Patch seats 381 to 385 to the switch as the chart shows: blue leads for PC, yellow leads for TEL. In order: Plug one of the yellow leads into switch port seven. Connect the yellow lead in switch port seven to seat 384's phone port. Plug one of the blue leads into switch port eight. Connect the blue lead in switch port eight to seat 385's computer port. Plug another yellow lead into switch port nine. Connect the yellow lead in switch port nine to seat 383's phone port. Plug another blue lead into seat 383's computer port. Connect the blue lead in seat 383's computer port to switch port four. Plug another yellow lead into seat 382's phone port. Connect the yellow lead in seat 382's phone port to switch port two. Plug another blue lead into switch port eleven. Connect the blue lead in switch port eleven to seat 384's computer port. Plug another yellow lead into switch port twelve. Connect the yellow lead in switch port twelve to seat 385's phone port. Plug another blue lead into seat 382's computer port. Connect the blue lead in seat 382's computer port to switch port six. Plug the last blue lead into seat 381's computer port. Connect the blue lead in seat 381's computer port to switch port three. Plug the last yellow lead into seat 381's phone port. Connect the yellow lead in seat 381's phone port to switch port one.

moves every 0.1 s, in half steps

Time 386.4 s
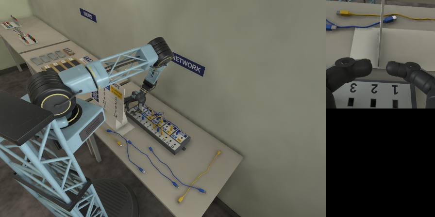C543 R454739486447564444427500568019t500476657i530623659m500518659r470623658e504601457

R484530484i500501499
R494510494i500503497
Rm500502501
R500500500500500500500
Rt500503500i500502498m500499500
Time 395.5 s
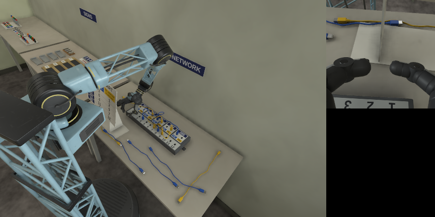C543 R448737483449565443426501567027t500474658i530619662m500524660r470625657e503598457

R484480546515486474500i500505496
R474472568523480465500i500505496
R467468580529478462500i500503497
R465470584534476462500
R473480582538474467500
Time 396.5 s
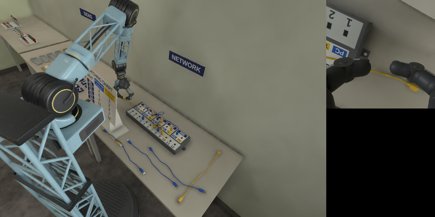C543 R441733521510599486408514536027t500474658i530624657m500524660r470625657e458563482

R508520562536456491500
R504518553531452495500
R500514544525450501500
R492510537519448504500
R490508529512452507500
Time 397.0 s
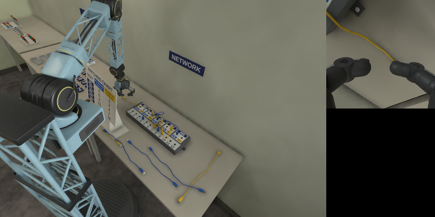C543 R441737535511598516401511497027t500474658i530624657m500524660r470625657e439560488

R487506522506462506500
R490504517501470505500
R489504515500476504500
R495506513497478505500
R490508513495476504500
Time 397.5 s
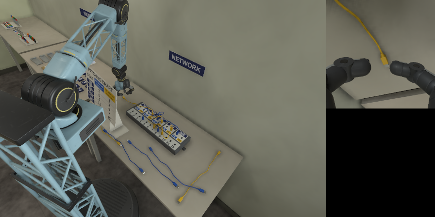C543 R437739540501598519405507469027t500474658i530624657m500524660r470625657e451564485

R493512519494476503500
R492516525492474502500
R492524533490472501500
R493530540487468499500
R494536538484468495500
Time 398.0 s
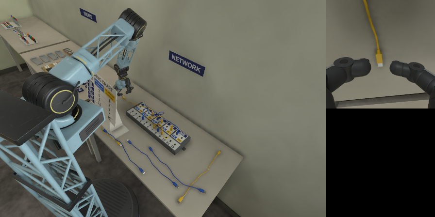C543 R435744547497600509416502446027t500474658i530624657m500524660r470625657e470581482

R495538529485474494500
R494530515490482494500
R497514505
hold
hold
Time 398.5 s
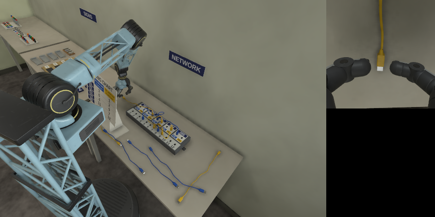C543 R435750551499600501424500435027t500474658i530624657m500524660r470625657e469592485

hold
R496516502
R493532505500502500500
R494546503
R496546502501502503500
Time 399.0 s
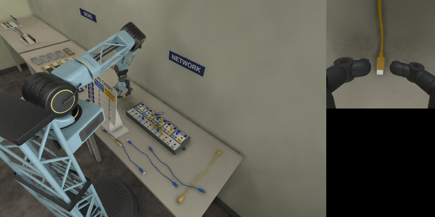C543 R433756552499600501424500435027t500474658i530624657m500524660r470625657e467597486

R498536499
R500522500
R500510500
hold
hold
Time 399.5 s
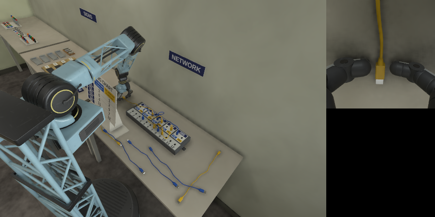C543 R433761552498600501423500436026t500474657i530624657m500524660r470625657e467601487

R500502500t500503501m500497501
R500500500t500504501m500496501
Rt500504500m500496500
Rt500504500m500495500
R501500498t500503500m500495500
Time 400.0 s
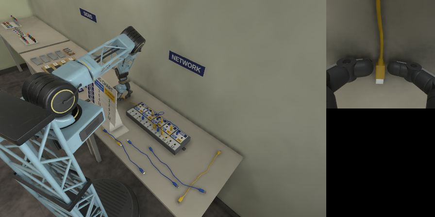C543 R433761552498600501423499436019t500478658i530624657m500519660r470625657e467601487

Rt500503500m500495500
Rt500503500m500495500
Rt500504500m500495500
Rt500499500i500499501m500500499r500499501
Ri500498502m500500499r500498502
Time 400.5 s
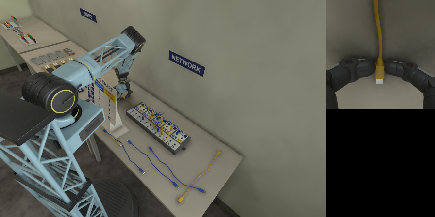C543 R433761552498600501423499436011t500480658i530624657m500515661r470625657e467601487

R500502500502502501500i500497503r500497503
R500500500507500508500r500497503e527506486
R500498500515500518500
R503500499525500529500t500501500i500499500m500499500
R501500498530500536500r500500499
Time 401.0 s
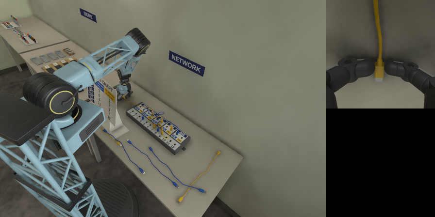C543 R433761552487599511423497436013t500479657i530622660m500515660r470621660e476602481

R499500497532500537500r500501499
R499502497530500536500i500499501r500500499
R499504497527500532500r500499501
R499504497526502531500i500498502
R498504499520502525500m500498499
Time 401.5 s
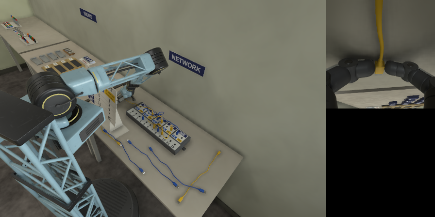C543 R432760552460585534425491435012t500480657i530622659m500516660r470621660e501619459

R500504500515502518500t500499501
R499504502510502511500
R499504502
hold
hold
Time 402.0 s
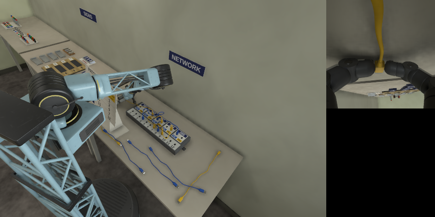C543 R432760553453579540425489435012t500480657i530622659m500515660r470620661e508630448

R500508500t500503499i500497502m500493496r500499501
R500510500t500508496i500493506m500485491r500495504
Rt500513494m500477486r500492506
Rt500514493m500477485r500492506
Rt500515493m500477486r500492505
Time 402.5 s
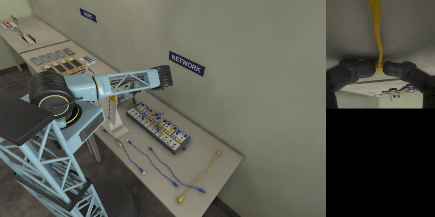C543 R432760553453579540425488435008t500481656i530622660m500513658r470614666e508631448

R497508501i500492506r500492505
Rr500492505
Rr500492505
Ri500492506r500492505
hold
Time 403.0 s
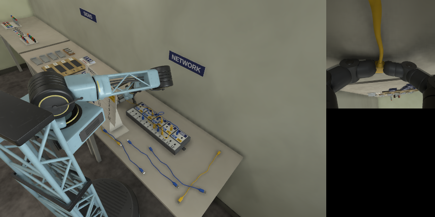C543 R432760553453579540425488435008t500482656i530620661m500513659r470602673e508631448

R498504499
R498484499
R500458500500500496500e502452508
R508440491491496488500i500492506m500476485
R515436479481494482500i500492505
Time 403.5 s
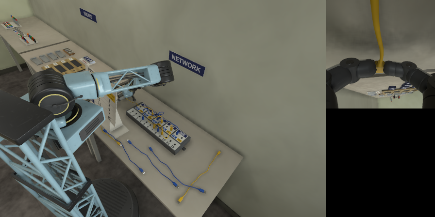C543 R433752552455581538425489435008t500482656i530613667m500513659r470599675e508621450

R523442469473494475500i500492505
R526448460467492469500i500492505
R529452450463492464500i500492505
R533456440460492461500e434396554
R536454435458492457500
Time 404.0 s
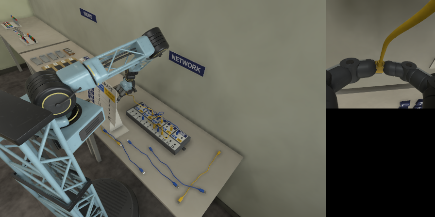C543 R440740540479597510426491433008t500482656i530601674m500513659r470599675e496589463

R542448432459492455500
R547444432459492455500
R548444433457494454500
R547446435457496454500e421460544
R546452437457498454500e425480544
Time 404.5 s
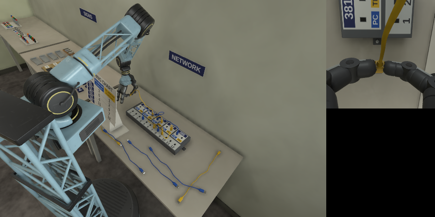C543 R453726522517596476428496431008t500482656i530599675m500513659r470599675e477570474

R545464434457500454500e429502546
R542480432455500458500
R536498431453502458500
R532512433451502460500
R524536440459502467500
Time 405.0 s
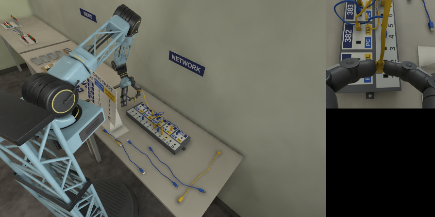C543 R465721504547568444426496433008t500482656i530599675m500513659r470599675e461577486

R514572452475500479500
R506592466e482598527
R501584478495500497500e497580512
R501558487498500499500
R500528493
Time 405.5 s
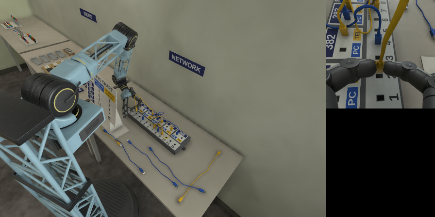C543 R467739495553555436425495434008t500482656i530599675m500513659r470599675e456599492

hold
R501500498
hold
hold
hold
hold
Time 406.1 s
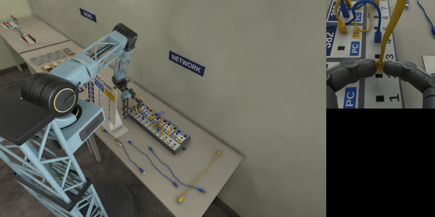C543 R467740495553556436426495433008t500482656i530599675m500513659r470599675e456599492

R497504501504496500500
R493508500509492501500
R494508499
R497508498
R503508499
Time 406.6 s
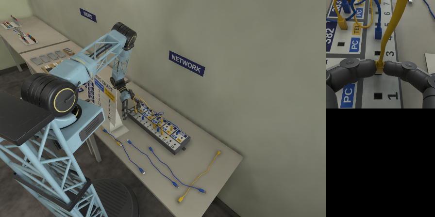C543 R466742495556558441428498431008t500482656i530599675m500513659r470599675e455598492

R503508499
R501508498
R498508499
hold
hold
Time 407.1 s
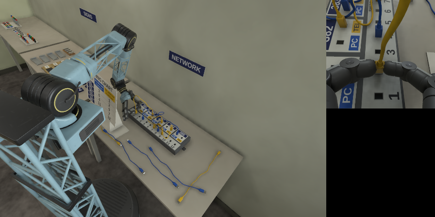C543 R466744495555558441428498431008t500482656i530599675m500513659r470599675e455600492

R501502498
hold
R501504498
hold
R501506498
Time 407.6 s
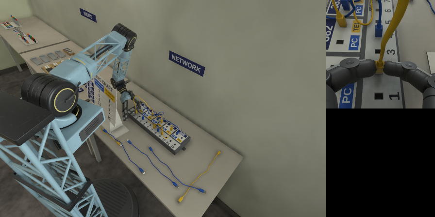C543 R466744495555558441428498431008t500482656i530599675m500513659r470599675e455600492

R501508498
R501508498
hold
hold
R501508498
R501510498
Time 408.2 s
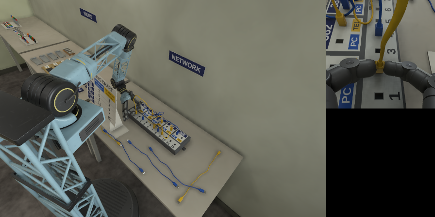C543 R466745495555558441428498431008t500482656i530599675m500513659r470599675e455601492

hold
hold
hold
R501502498t500510495m500481489
Rt500504499m500493497
Rt500499500m500499500
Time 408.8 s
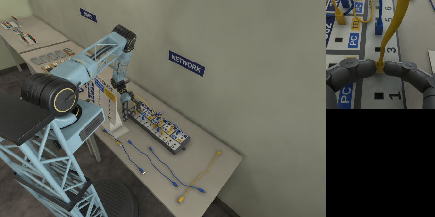C543 R466746495555558441428498431009t500482657i530599675m500514659r470599675e455601492

R501498498m500501500
R502486497t500499500
R504474498t500499500
R506470497t500497499m500502499
R505474499t500497500i500505497m500503500r500505497
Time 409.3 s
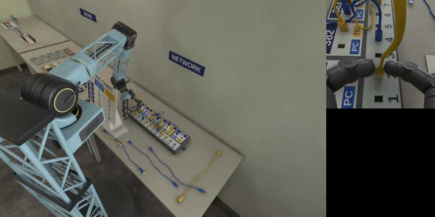C543 R467741494555558441428498431013t500479656i530599675m500515659r470599675e455597492

R504484498t500499501i500514491m500504501r500514491
Ri500519487m500503501r500515491
Ri500518487r500515490
Ri500513490r500513490
Rt500503500i500509493m500498500r500510491
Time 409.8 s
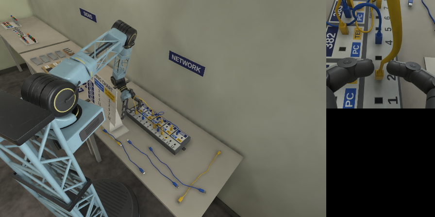C543 R467740494555558441428498431017t500478658i530621660m500519660r470618663e456595492

Rt500505500m500495500
hold
Rt500504500m500495500
Rt500503500m500495500
Rt500503500m500495500
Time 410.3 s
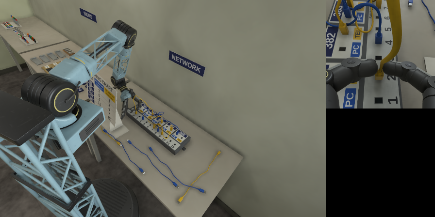C543 R467740494555558441428498431005t500484658i530625657m500512660r470619662e456595492

Rt500504500m500495500
Rt500504500m500495500
Rt500504500m500495500
Rt500505500m500499500
Rt500504497i500498502m500492496r500504496
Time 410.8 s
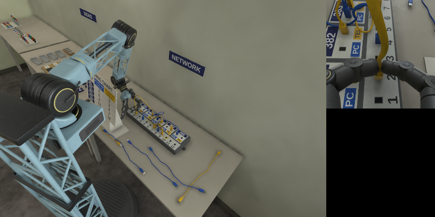C543 R467740494555558441428498431000t500487659i530625657m500510661r470619662e455595492

Rt500509494i500495505m500485491r500501499
Rt500512491i500491508m500479486r500497503
Rt500512492i500491507m500480487r500494504
Rt500511493i500492506m500482488r500494504
Ri500492506r500494505
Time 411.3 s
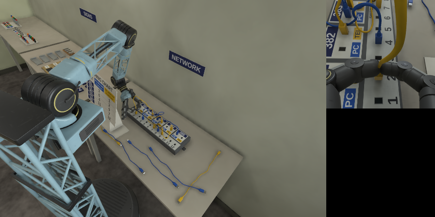C543 R467740494555558441428498431000t500488657i530614666m500507659r470612667e456595492

Ri500492505r500492505
Ri500492505r500492505
Ri500494504r500493504
R500504500i500493504r500494503
R500510500r500495503
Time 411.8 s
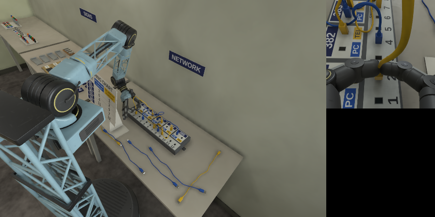C543 R467740494555558441428498431000t500488657i530603673m500507659r470602673e455596492

R500514500t500509495i500497502m500485491r500495503e505512499
R501518498t500506497i500498501m500488494r500497501e505514499
R501522498t500504499i500501499m500492497r500501499e505518499
R499524497t500502500i500505496m500495499r500506496e499520502
R500524500i500508495r500510494
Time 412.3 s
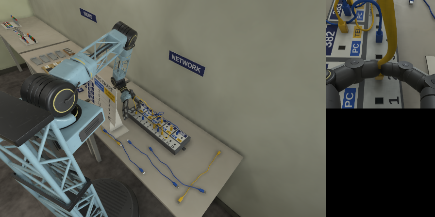C543 R467741494556559441428498431000t500488656i530603672m500508658r470602673e456597491

R500522500499500502500i500508495r500510494
Rm500492498
Rt500504499i500503498m500490497
R499516497
R499512497t500505498i500499500m500488495r500499500
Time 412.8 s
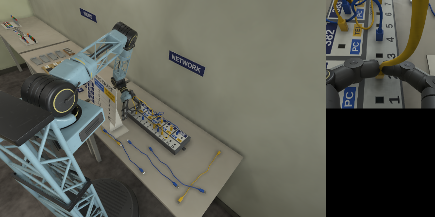C543 R467742494555559441428498431000t500487656i530610668m500511659r470610668e456597491

R499508497
R499502497t500506498i500498501m500487494r500498502
R498498499t500507498i500498502m500486494r500498502
R501498498
Rt500508496i500497502m500485492r500496502
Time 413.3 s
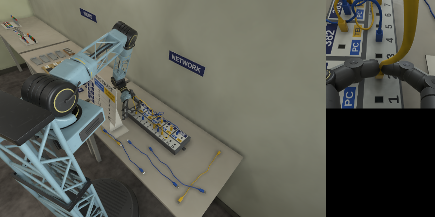C543 R467741494555559441428498431000t500487657i530607670m500510660r470607670e456597491

Rt500508496i500496502m500484491r500496502
Rt500509496i500496502r500496502
Ri500496502m500483490r500497502
Rt500509495r500497502
Rt500505497i500503498m500489493r500503498
Rt500496499i500514492m500501497r500514491
Rt500490502i500519487m500510500r500518488
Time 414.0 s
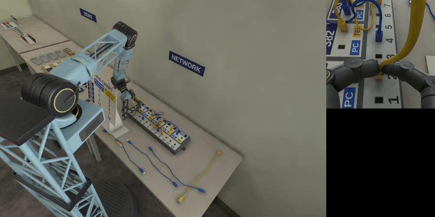C543 R467741494555559441428498431002t500486656i530611668m500511660r470610668e456597491

Rt500489502i500517488m500512500r500518487
Rt500490502i500507494m500512501r500511491
Rt500495500i500505496m500506500
R497500501i500505496m500501500
hold
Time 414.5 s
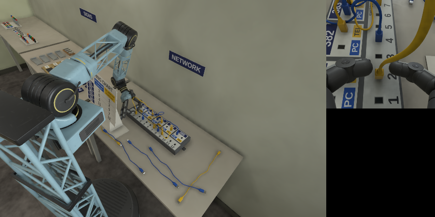C543 R467742494555559441428497431023t500476658i530622659m500522660r470624657e456597491

hold
hold
hold
Rt500501500
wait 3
R499496509t500497500m500503500
R497490517501500498500t500493500m500507500
R492484530t500490501m500510500
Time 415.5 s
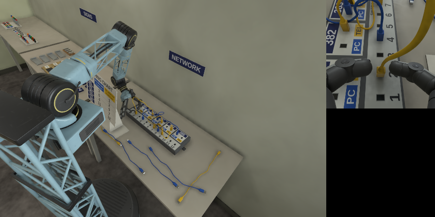C543 R467741496555559441428498431026t500474658i530625657m500524660r470624657e455597492

R486480540502500497500t500488502m500512502
R482476547t500488507m500512507
R479476548t500487511m500511511
R483478541t500487515m500511515e488500505
R487484530t500489512m500508511
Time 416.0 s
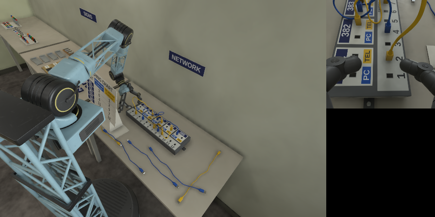C543 R462735507556558441428500431063t500456668i530625657m500542671r470624657e450596494

R494492515m500506507
hold
R497500501
hold
hold
